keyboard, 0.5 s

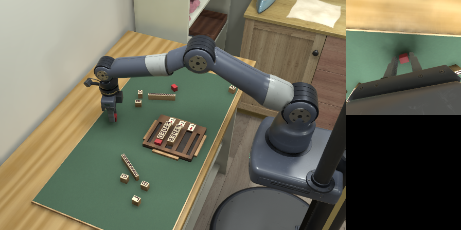R -223 1042 1068, 0 100 1, 5 -1 100, 35. Base. Camera 1079, 0 70 72, 100 -1 0

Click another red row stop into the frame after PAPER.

> f1 x25
